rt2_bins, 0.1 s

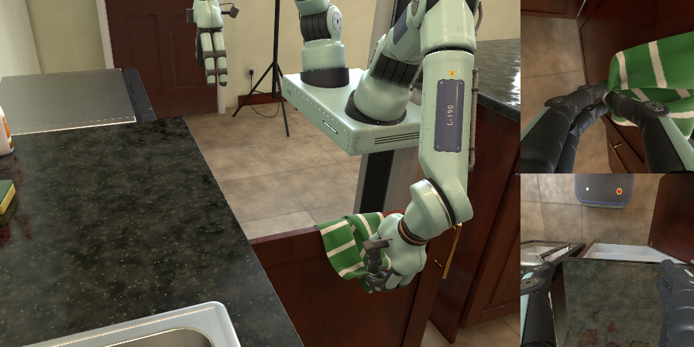R 529 54 1105, 0 0 -100, 0 100 0, 152, tips 0 -92 177, 15 90 178, -15 90 178. L 322 625 822, 0 -43 -90, 0 -90 43, 0, tips 0 7 177, 15 -8 179, -15 -7 178. Camera 807 1213 1466, -30 -81 -50, -94 34 2

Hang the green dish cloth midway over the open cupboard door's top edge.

0 128 128 128 128 128 128 0 128 128 128 128 128 128 128 128 128 128 128 127 128 128 128 255 128 128 128 128 128 128 128 128 128
